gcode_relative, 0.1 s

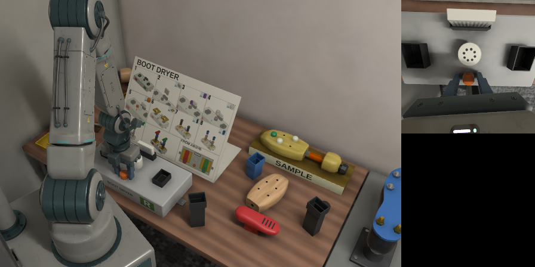R 282 220 77, 0 0 -100, 42 -91 0, 41. Base. Camera -86 -606 1059, 46 57 -68, 78 -63 1

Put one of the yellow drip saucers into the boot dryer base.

G91 G1 X0.1 Y0.3 Z12.1 A0.0 B0.0 C-1.5 S41.1
